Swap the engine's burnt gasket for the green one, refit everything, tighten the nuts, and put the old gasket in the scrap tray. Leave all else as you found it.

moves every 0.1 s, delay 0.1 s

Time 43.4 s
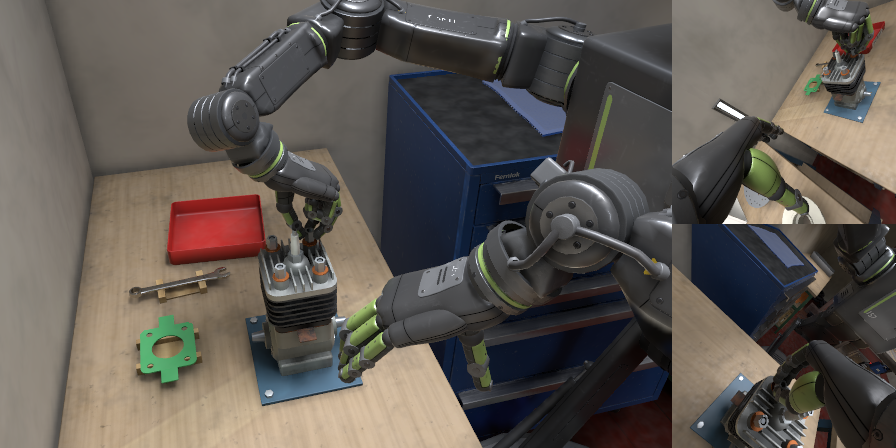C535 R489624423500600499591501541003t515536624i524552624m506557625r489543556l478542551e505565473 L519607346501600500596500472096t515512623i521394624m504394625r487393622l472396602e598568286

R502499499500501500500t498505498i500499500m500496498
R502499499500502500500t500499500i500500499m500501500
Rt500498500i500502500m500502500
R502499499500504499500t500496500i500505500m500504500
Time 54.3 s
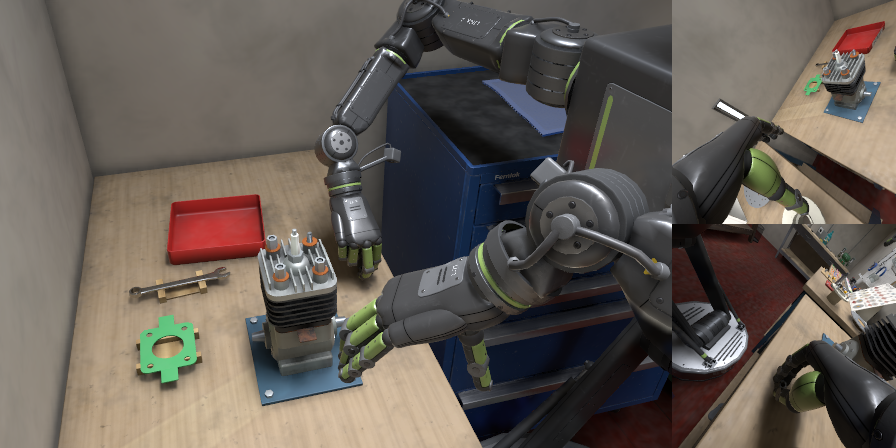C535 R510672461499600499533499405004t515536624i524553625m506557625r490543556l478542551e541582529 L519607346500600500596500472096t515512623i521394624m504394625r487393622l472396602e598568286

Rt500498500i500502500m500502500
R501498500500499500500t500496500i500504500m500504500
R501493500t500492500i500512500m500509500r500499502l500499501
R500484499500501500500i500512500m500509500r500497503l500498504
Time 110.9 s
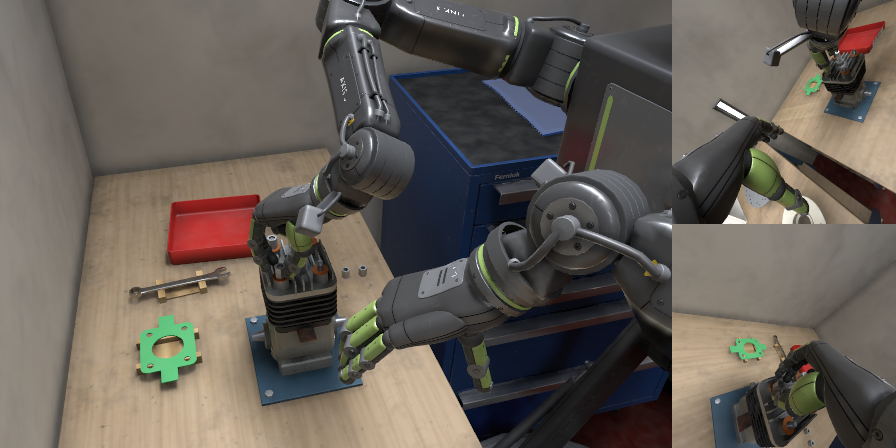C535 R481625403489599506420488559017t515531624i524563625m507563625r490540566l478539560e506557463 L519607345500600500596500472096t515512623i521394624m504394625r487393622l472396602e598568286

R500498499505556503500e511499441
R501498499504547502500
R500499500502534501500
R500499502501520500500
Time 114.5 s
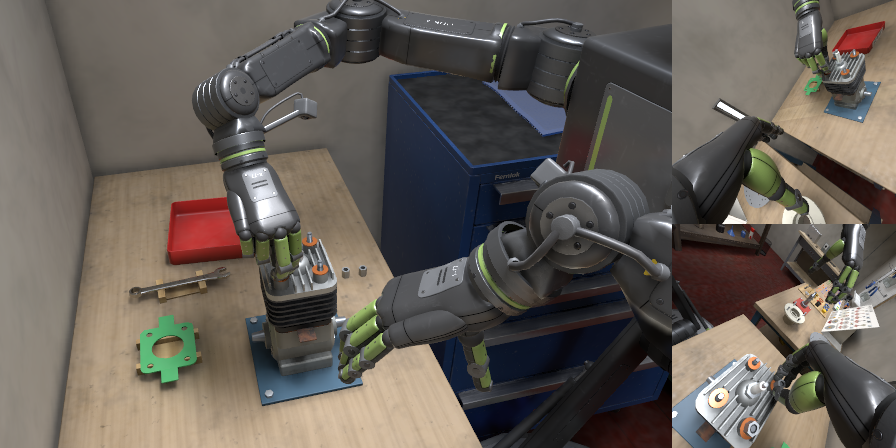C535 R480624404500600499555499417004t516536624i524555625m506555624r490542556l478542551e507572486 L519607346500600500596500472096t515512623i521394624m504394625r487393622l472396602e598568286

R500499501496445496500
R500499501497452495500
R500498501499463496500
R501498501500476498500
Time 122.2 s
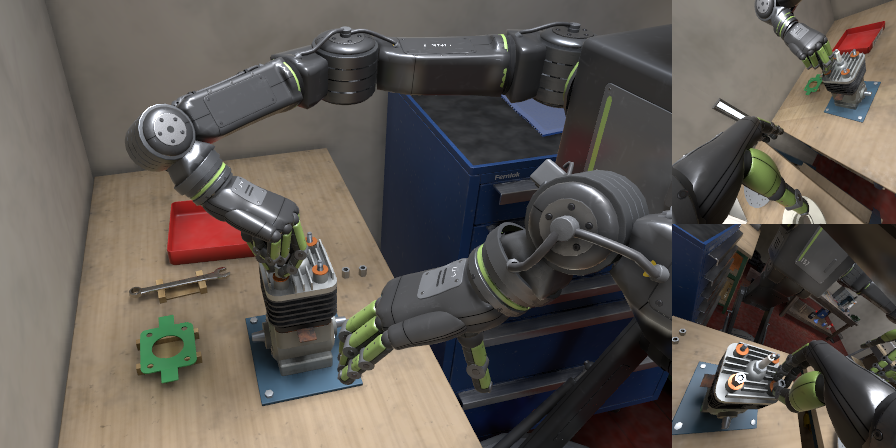C535 R480624403511599497599489490003t517537624i524555625m505554625r490543555l478542551e503576457 L519607345501600500596500472096t515512623i521394624m504394625r487393622l472396602e598568286

hold
hold
hold
R501499501500501501500t499507498i499496499m500498499
R501499501500502501500t499500500i500499500m500499500
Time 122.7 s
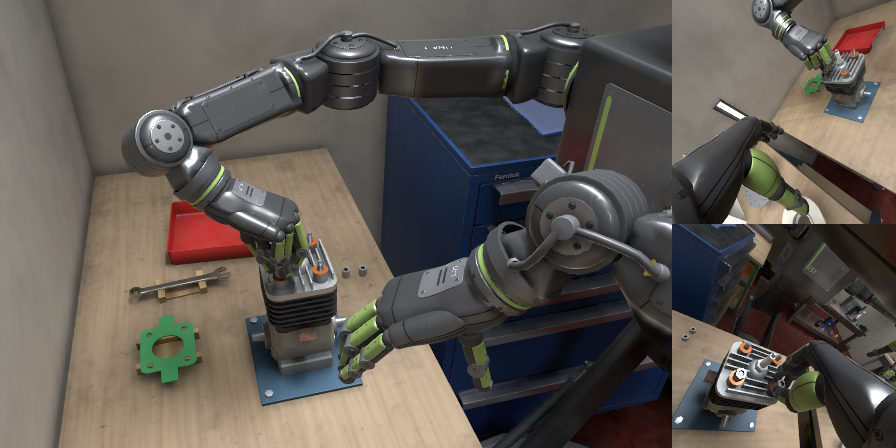C535 R481624403511599498599489496003t517536624i524555625m505554625r490543555l478542551e504576453 L519607346500600500596500472096t515512623i521394624m504394625r487393622l472396602e598568286

Rt500498500i500502500m500502500
R502499502501504501500t500496500i500504500m500504500
R502499502501513502500t500495500i500507500m500508500r500499502l500499501e498496514
R501499502501524503500t499495500i500507500m501508500r500498506l501497503
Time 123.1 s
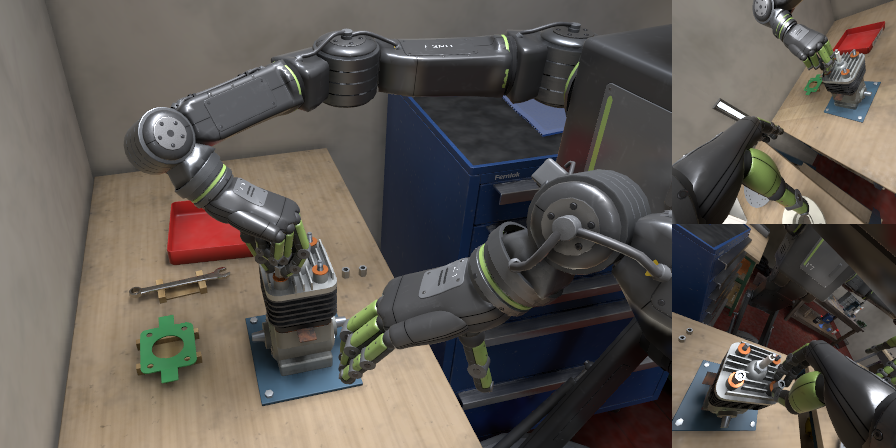C535 R481624403510599498599490489009t517533625i524558626m505557625r490543555l478542551e503576454 L519607345500600500596500472096t515512623i521394624m504394625r487393622l472396602e598568286

R502499502502538505500t499498500i500504500m501505500l501498505
R502499502502550506500i499501500m501501500e505493558
R502498501503555506500t499501500r500500502l500500502
R502498500504555504500r500500502l500501503
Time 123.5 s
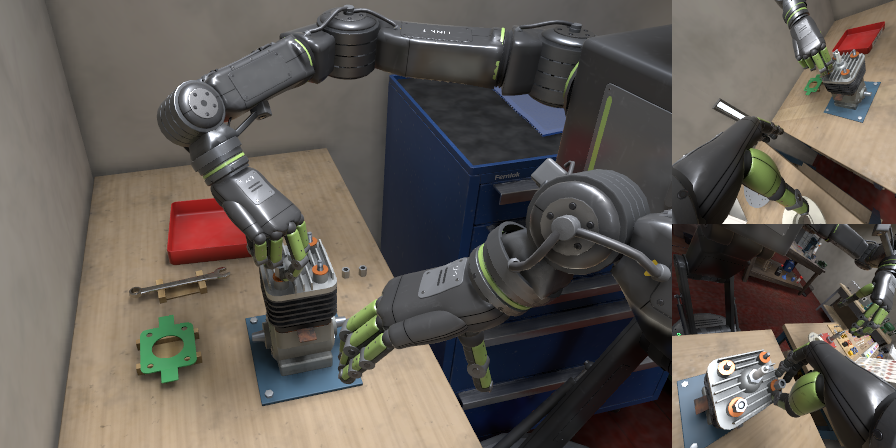C535 R480624404501600498574498433018t516530625i524563626m506563625r490541561l479539555e504574474 L519607346500600500596500472096t515512623i521394624m504394625r487393622l472396602e598568286

R502499499503552502500e514485538
R501499499502549502500r500500502l500500503
R501498499502545501500r500500502e512476519
R501498499500540500500r500500502
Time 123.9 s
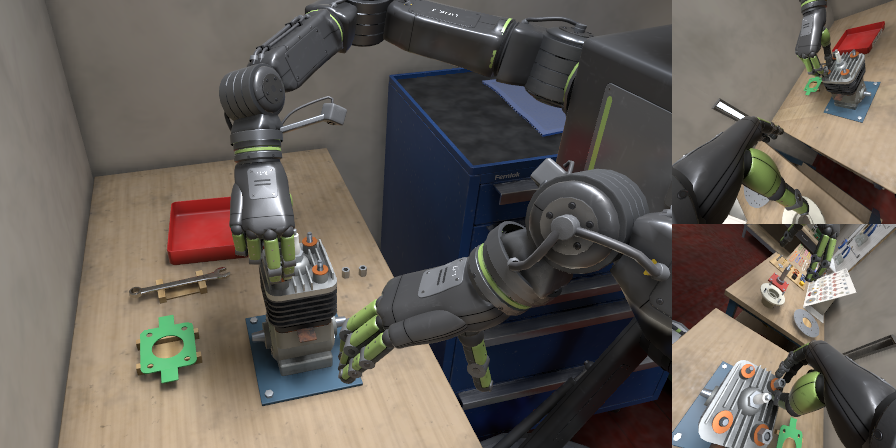C535 R480624404499600503507503400017t515531625i523563626m506563625r490541564l478540558e510567492 L519607346501600500596500472096t515512623i521394624m504394625r487393622l472396602e598568286

R501499500500537500500r500500502l501500501
R501499501499536500500e507476499
R501498500499535500500e504482497
R502499500499534501500e499498497
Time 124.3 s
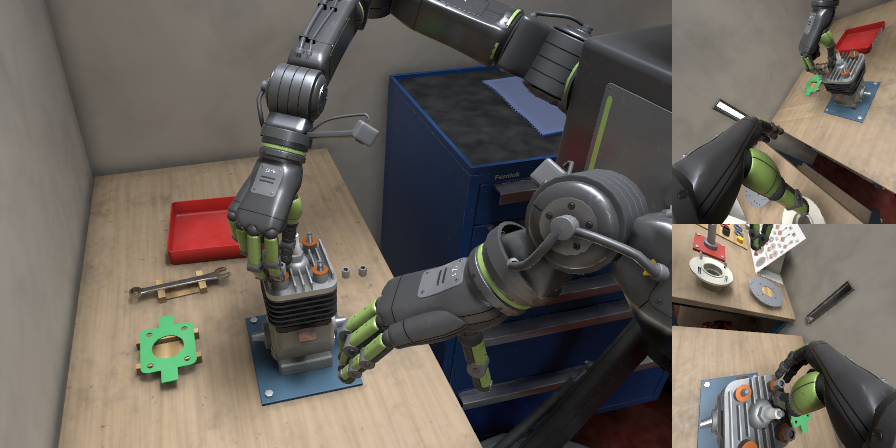C535 R480624404501600503459503409017t515531625i523563626m506563625r490541566l479539559e514557495 L519607346501600500596499472096t515512623i521394624m504394625r487393622l472396602e598568286

R501500500499536502500e495510498
R500499501498540503500e491520493
R500498500497544504500e488518485
R501498500498549505500
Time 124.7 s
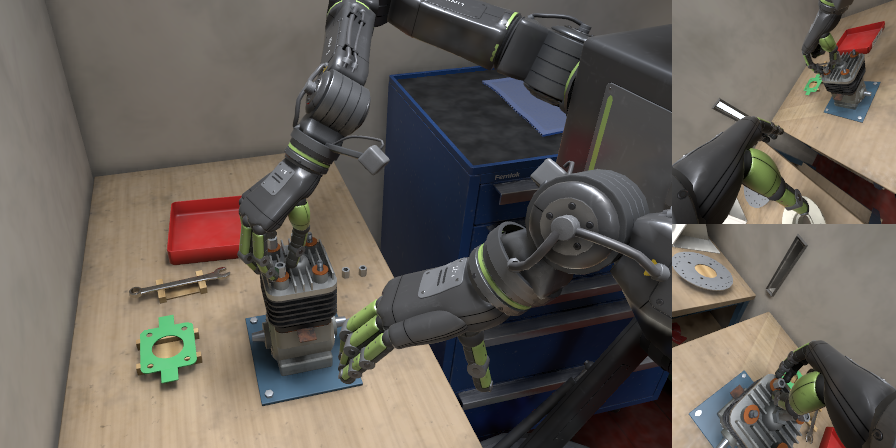C535 R481624404500600499413500451017t515531625i523563626m506563625r490541566l479539560e512560493 L519607346501600500596500472096t515512623i521394624m504394625r487393622l472396602e598568286

R502499499499553506500
R503499498500555508500e487490438
R502499498502556508500e491491433
R502499499504555506500e500483429
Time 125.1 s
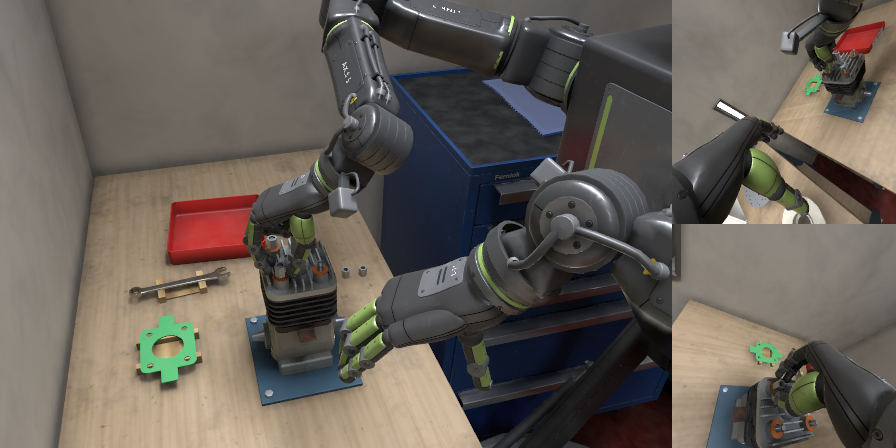C535 R481624403491600501404491528017t515531625i523563626m506563625r490541566l479539560e506560475 L519607346501600500596500472096t515512623i521394624m504394625r487393622l472396602e598568286

R502500499505555505500e509477427
R500498499505556504500e511489435
R499498499505555503500
R500499500504545501500e504519464
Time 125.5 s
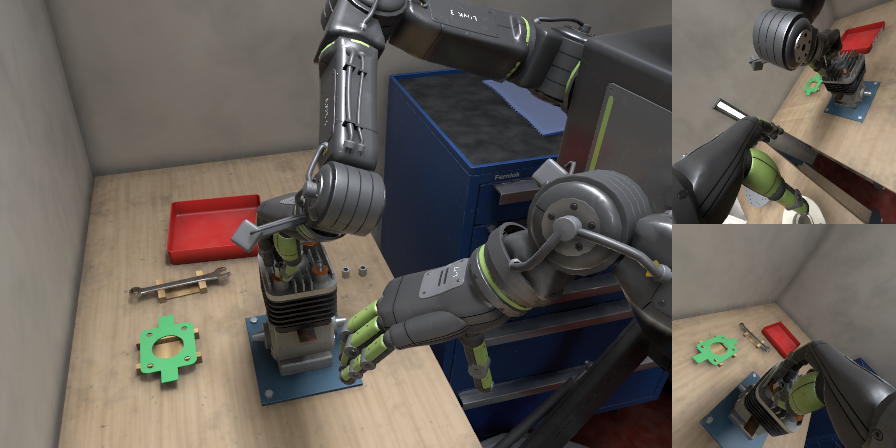C535 R481624403491598515458482589017t515531625i523563626m506563625r490541566l479539560e509554446 L520607345500600500596500472096t515512623i521394624m504394625r487393622l472396602e598567286

R500500501502532500500
R500499502500517500500
R501498502500506500500
hold
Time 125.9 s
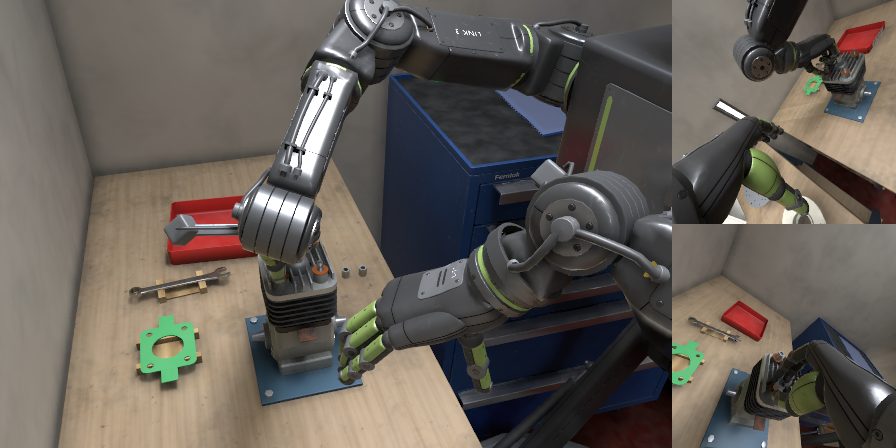C535 R481625403499598520497480598017t515531625i523563626m506563625r490541566l479539560e510559434 L519607345501600500596500472096t515512623i521394624m504394625r487393622l472396602e598567286

R501499501
hold
hold
R500500501
hold
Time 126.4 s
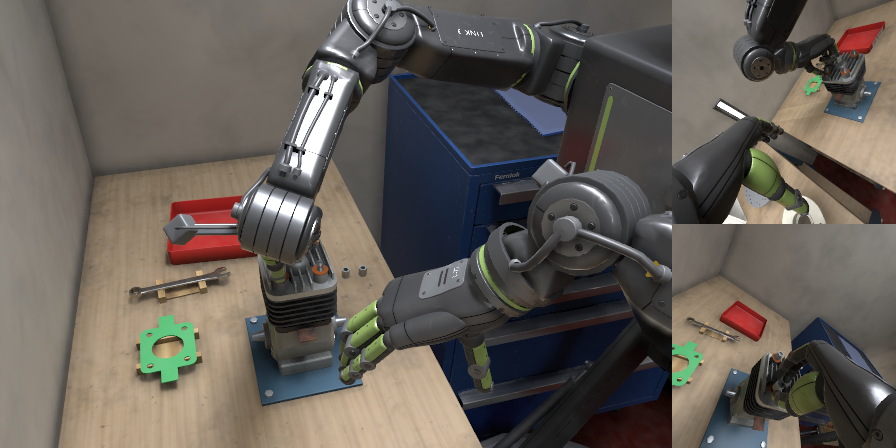C535 R481624403499598521497479598017t515531625i523563626m507562625r490541566l479539560e511558434 L520607345500600500596500472096t515512623i521394624m504394625r487393622l472396602e598568286

hold
R501499502500499500500t500506500i500494500m500496500
R501499502499498500500m500495500
R500499501499498500500t500506499i500494499
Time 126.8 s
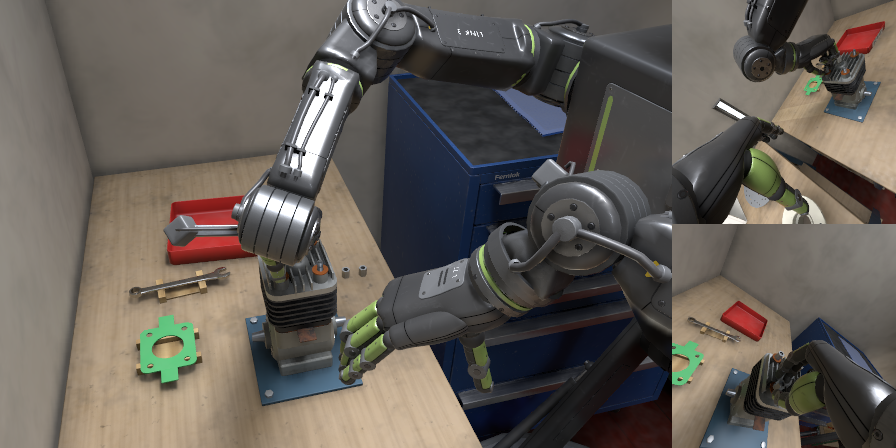C535 R481625403499598521497479598015t515531625i523562626m507562625r490541566l479539560e511559434 L520607345500600500596500472096t515512623i521394624m504394625r487393622l472396602e598568286

R500499502500497500500t500501499i500493499m500495500
R501499502500488500500t500503499i500498499m499500500
R502499502498476500500t501508498i499497499m500498499r500500499l500500499e501484512
R502499502497462499500t502515496i499496498m500497498r500500497l500500497
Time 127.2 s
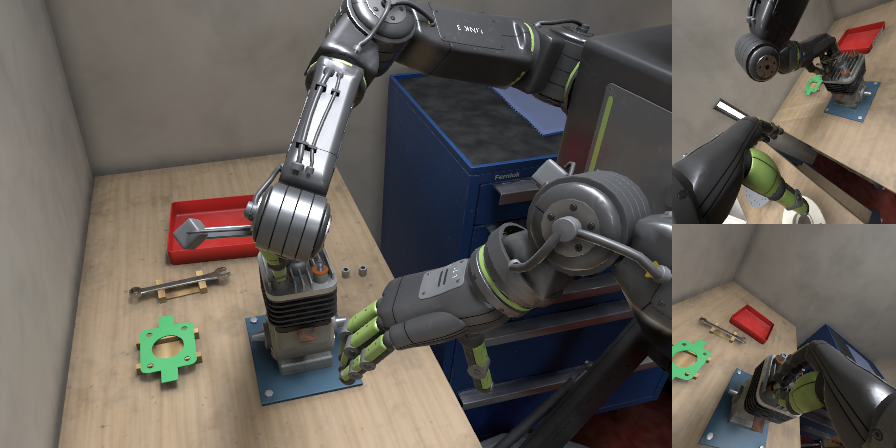C535 R481625403496598519482480596008t515533625i524556626m506557625r490541566l479539560e511557435 L519607345500600500596500472096t515512623i521394624m504394625r487393622l472396602e598568286

R501498504496451498500t502517495i499493498m500494497
R501498504495446497500r500500497e500477546
R500498504495445496500t500515495r500500497l501500498e501481553
R499498504496445494500l501501498e502490560
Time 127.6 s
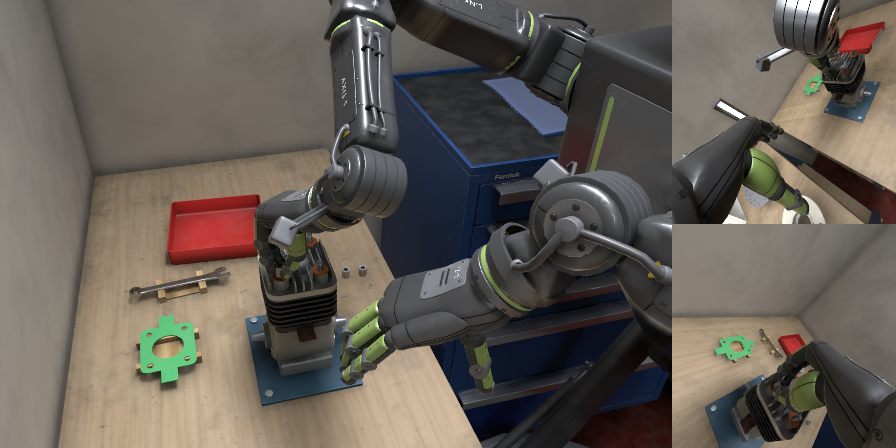C535 R481625403489599507421487559004t516536625i524555625m506557625r490540562l479540557e511547450 L520607345500600500596500472096t515512623i521394624m504394625r487393622l472396602e598568286

R498499503498446493500t500515495r500500497l501501498e500508568
R498498503499447493500r500500497l500500498
R498498502500448493500
R498498501501453495500r499501497l500500498
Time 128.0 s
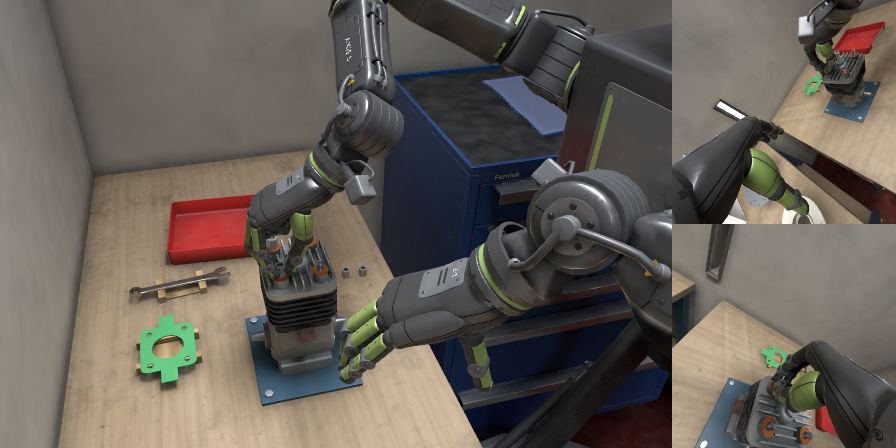C535 R481624403497600499402497482004t516536625i524555625m506556624r491540559l479540554e511548478 L519607346500600500596500472096t515512623i521394624m504394625r487393622l472396602e598567286

R499499501501459496500
R499499501501462497500e506506518
R499499500501464498500r500501499l500501499
R499498500501466499500e499515509
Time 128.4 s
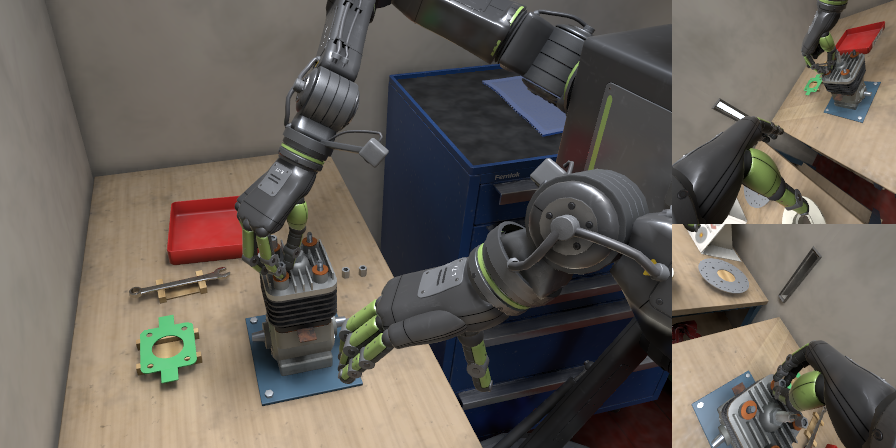C535 R481624404502600501431502427004t516537625i524555625m506556624r490541557l479540552e514552492 L519607346501600500596500472096t515512623i521394624m504394625r487393622l472396602e598568286

R499498500501466499500e494527507
R500498500501464500500r500501499l500501499
R500499500500463500500
R500499500499462500500
